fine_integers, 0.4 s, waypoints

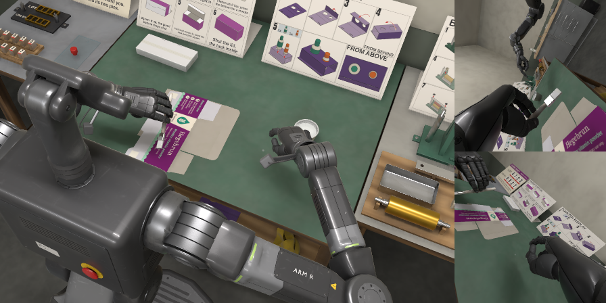R 410 -258 961, 13 16 -98, 82 54 19, 0, tips 32 78 95, 28 109 122, 5 40 64, -10 38 59, -22 37 54. L 394 78 952, 49 -37 -79, 4 92 -40, 8, tips 16 -34 125, 21 -58 125, 4 -55 124, -13 -51 121, -28 -54 110. Base. Camera -319 -427 1976, 54 24 -81, 42 -91 1
40987,-25784,96114,14494,27284,3109,0,3227,7799,9464,2832,10947,12183,539,4042,6419,-988,3751,5871,-2228,3710,5416,39403,7844,95244,-849,25689,-5524,767,1630,-3410,12470,2078,-5815,12498,418,-5538,12386,-1263,-5085,12056,-2793,-5449,10950,0,0,0

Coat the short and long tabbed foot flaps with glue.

40994,-25341,96250,14482,27271,3059,0,3271,7806,9535,2829,10953,12179,539,4044,6410,-979,3790,5914,-2215,3712,5405,39388,8276,95257,-861,25678,-5579,0,1630,-4610,12070,2073,-5149,12276,418,-5238,12286,-1261,-5068,12048,-2790,-5452,10949,4,-1440,1
